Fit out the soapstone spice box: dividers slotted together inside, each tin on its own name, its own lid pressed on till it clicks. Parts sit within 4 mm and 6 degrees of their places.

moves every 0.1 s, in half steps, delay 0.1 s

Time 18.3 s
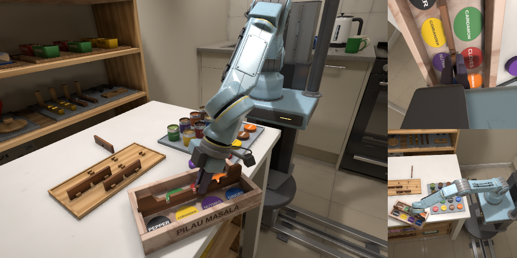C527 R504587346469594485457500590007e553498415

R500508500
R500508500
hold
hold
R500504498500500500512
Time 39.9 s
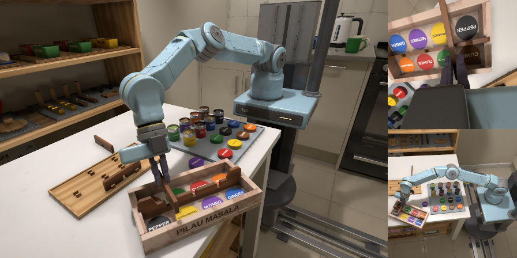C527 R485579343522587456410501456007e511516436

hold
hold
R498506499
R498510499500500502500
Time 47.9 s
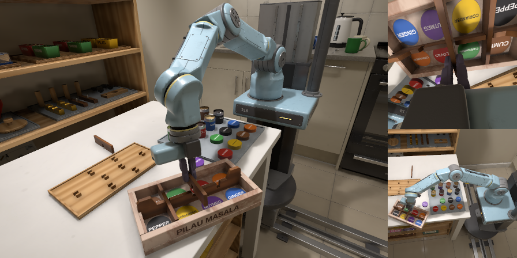C527 R499583350509598483410501457007e522504430

R499506502505500503500
R498508500507500502500
R500514498507500502500
R500520498505500503500
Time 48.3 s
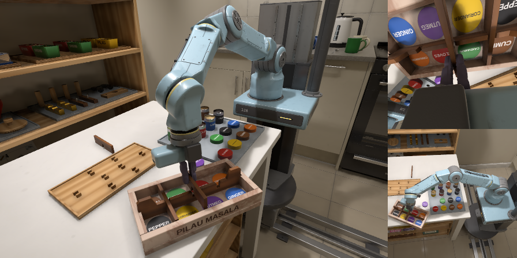C527 R498584350507599487410501457007e523505429

R501522498
R502524500
R500520500
R500514500
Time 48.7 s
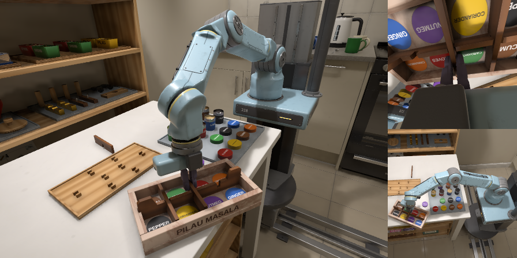C527 R499589350506599489410500457007e524508427

R500508498
R500508500500500500500
hold
hold
R500504500500500500512
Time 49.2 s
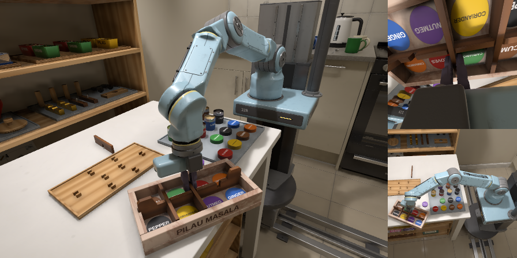C527 R499590350506599489410500457007e524509427

R502500500500500498500
R502496501
R502490501500500500500
R502478500
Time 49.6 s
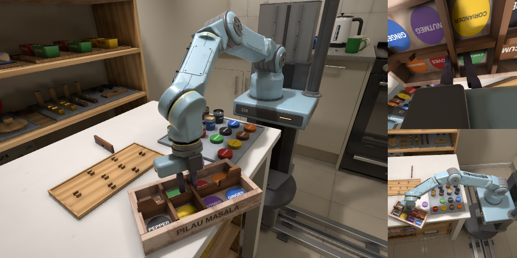C527 R499590350506599489410501457019e523509427

R499462502500502500500
R483442513500518500500
R465430525498538499500
R441442544498562499500
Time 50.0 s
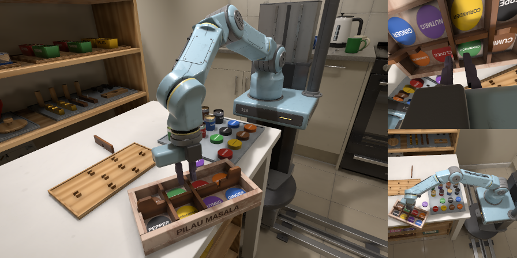C527 R499584351506599489409501459019e524504429

R418460560498584499500
R411480565496592499500
R410490568496594501500
R408498568497596503500
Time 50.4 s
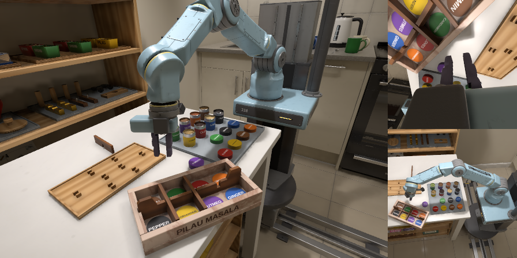C527 R482573363498599485402501518019e522494437

R408504568497596503500
R408508568497596503500
R410512568499594502500
R412516569499594502500
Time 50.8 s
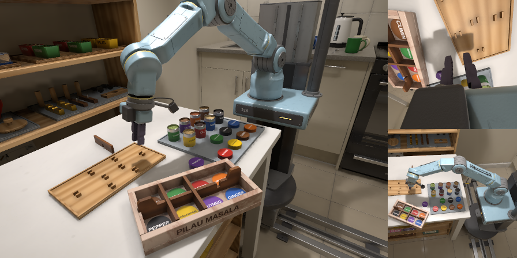C527 R461573378486598488439501579019e520492440

R409520572499596504500
R412524569499592504500
R412528569501594504500
R421528565501586504500
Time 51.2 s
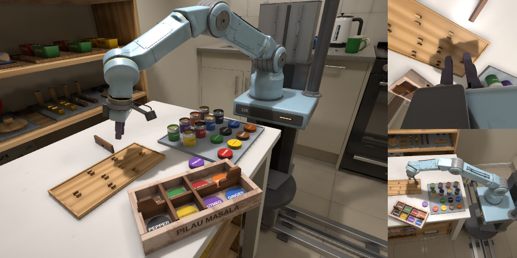C527 R442577393479598500506501600019e515501439

R433530554501574504500e452590514
R449528542500556502500e455588519
R465524531500538502500e465576515
R483516515500520502500e482548509
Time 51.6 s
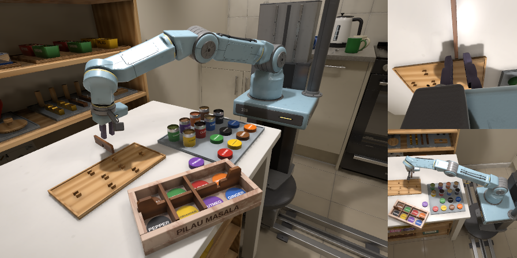C527 R427583405480597513558501581019e505520441

R491510506500508500500e491528504
Re496512501
R500504500500500500500
hold
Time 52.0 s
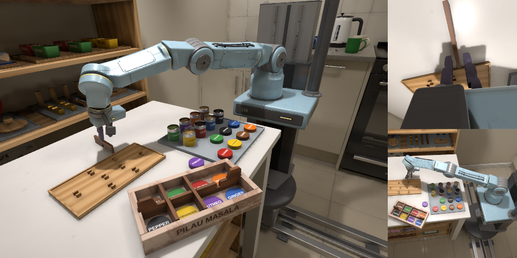C527 R424586407481597515566501575019e503528443

hold
hold
R500512500502500500500
R498524500
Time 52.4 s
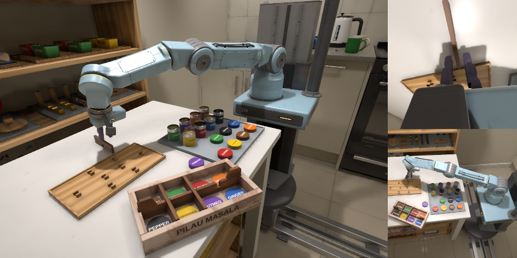C527 R424586407481597515566501575019e503527443

R499534502
R500532502
R502524501
R502512501500500500481
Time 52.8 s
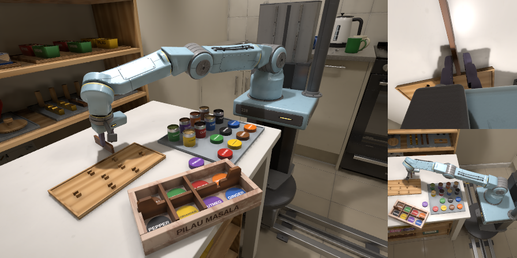C527 R424592408482597516566500575019e502532443

hold
R500500500
hold
hold
